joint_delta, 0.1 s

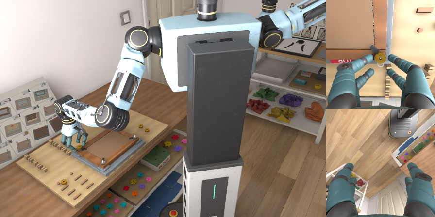R joints 19 115 -13 126 -66 83 118, 341 -369 425, 0 0 -100, 0 100 0, 112, tips 19 -66 131, 19 66 131, -19 66 131, -19 -66 131. L joints -40 22 47 98 42 -82 -85, 148 560 76, 1 0 -100, -70 71 -1, 31, tips 19 23 130, 19 -24 130, -19 -22 131, -19 23 131. Torso joints 830. Base. Camera -881 272 904, 83 -10 -55, -14 -99 -4

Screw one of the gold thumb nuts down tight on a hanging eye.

R499500499500499499500500t500500500i500500500m500500500r500500500 L565444556492430453775499t500500500i500500500m500500500r500500500 B500500500
